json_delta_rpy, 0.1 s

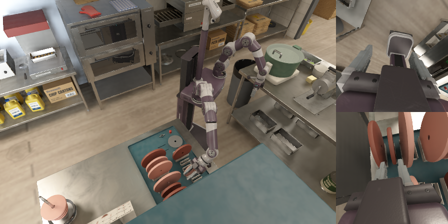R 306 -763 176, -33 -69 -64, -90 43 1, 30. L 397 186 229, 0 0 -100, 0 -100 0, 94. Base. Camera 520 -1282 1398, -38 55 -75, 82 57 0

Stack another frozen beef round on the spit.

{"right": {"position": {"x": -6.0, "y": -9.7, "z": -11.0}}}
